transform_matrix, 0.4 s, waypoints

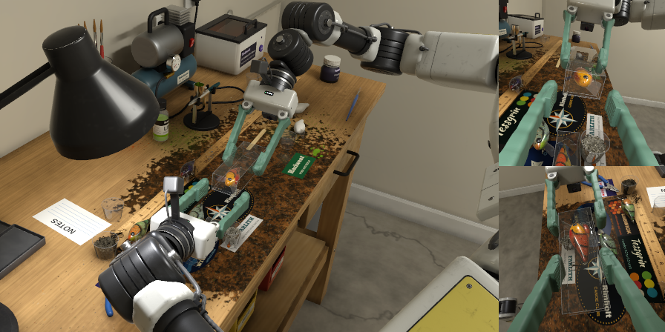R 588 68 109, -1 78 -63, 100 2 0, 47. L 585 161 87, 1 -100 -10, -100 -1 0, 65. Camera 244 898 671, 31 -78 -54, -90 -42 9
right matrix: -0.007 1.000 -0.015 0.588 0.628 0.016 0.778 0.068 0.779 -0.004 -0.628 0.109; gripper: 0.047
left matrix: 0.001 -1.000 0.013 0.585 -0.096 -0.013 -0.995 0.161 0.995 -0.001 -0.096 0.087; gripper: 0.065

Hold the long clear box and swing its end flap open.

right matrix: -0.007 1.000 -0.015 0.588 0.627 0.016 0.779 0.068 0.779 -0.004 -0.627 0.109; gripper: 0.041
left matrix: 0.001 -1.000 0.019 0.585 -0.090 -0.019 -0.996 0.161 0.996 -0.001 -0.090 0.087; gripper: 0.041
